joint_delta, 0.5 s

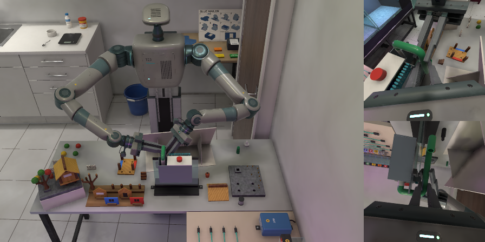R joints 85 37 -113 99 1 25 71, 590 33 271, -1 95 -31, -100 -1 1, 18. L joints 56 42 -69 121 -123 56 14, 587 42 223, 35 -61 -71, -86 -50 0, 24. Torso joints 810. Base. Camera 1852 160 1491, -77 -2 -63, 0 100 -2

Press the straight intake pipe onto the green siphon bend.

R500500500499500501500515 L538574535581570557541536 B500500500
